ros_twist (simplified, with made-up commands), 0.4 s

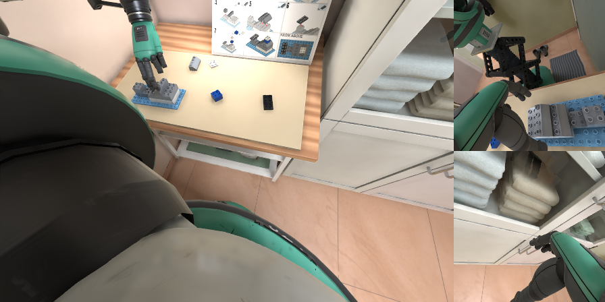R 527 -359 115, -1 0 -100, 99 -17 -1, 96, tips 15 -12 123, 21 106 124, 4 106 125, -13 107 122, -28 104 102. L 342 511 112, 0 3 -100, 75 66 1, 86, tips 15 4 124, 24 -97 125, 6 -98 125, -10 -40 64, -21 -39 58. Base. Camera 112 39 465, 32 30 -90, 56 -82 -8

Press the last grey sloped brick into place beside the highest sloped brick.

right_twist: {linear: {x: 0.000, y: 0.000, z: 0.000}, angular: {x: 0.00, y: 0.00, z: 0.00}}
right_gripper: {position: 0.096}
right_thumb: {thumb_x: 0.000, thumb_y: 0.000, thumb_z: 0.000}
right_index: {index_x: 0.000, index_y: 0.000, index_z: 0.000}
right_middle: {middle_x: 0.000, middle_y: 0.000, middle_z: 0.000}
right_ring: {ring_x: 0.000, ring_y: 0.000, ring_z: 0.000}
right_little: {little_x: 0.000, little_y: 0.000, little_z: 0.000}
left_twist: {linear: {x: 0.014, y: 0.001, z: 0.000}, angular: {x: -0.01, y: 0.00, z: 0.70}}
left_gripper: {position: 0.086}
left_thumb: {thumb_x: 0.000, thumb_y: 0.000, thumb_z: 0.000}
left_index: {index_x: 0.000, index_y: 0.000, index_z: 0.000}
left_middle: {middle_x: 0.000, middle_y: 0.000, middle_z: 0.000}
left_ring: {ring_x: 0.000, ring_y: 0.000, ring_z: 0.006}
left_little: {little_x: 0.000, little_y: 0.000, little_z: 0.000}
cmd_vel: {linear: {x: 0.000, y: 0.000}, angular: {z: 0.000}}
